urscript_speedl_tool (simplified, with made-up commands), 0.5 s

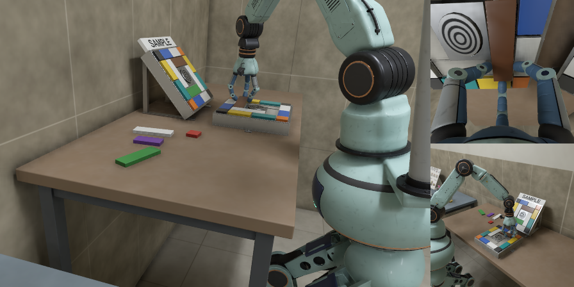R 125 259 1195, 2 100 8, -69 -4 73, 39, tips 0 -29 147, 26 15 147, -21 12 145. Base. Camera 328, 2 36 93, 100 -6 0

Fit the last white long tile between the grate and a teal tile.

speedl(in_tool([0.000, 0.000, -0.004, 0.01, 0.01, 0.00]), a=5)
rq_move(171)
set_thumb([0.000, -0.004, 0.000])
set_index([0.000, 0.000, 0.000])
set_middle([-0.009, 0.004, 0.002])
set_base([0.000, 0.000, 0.000])
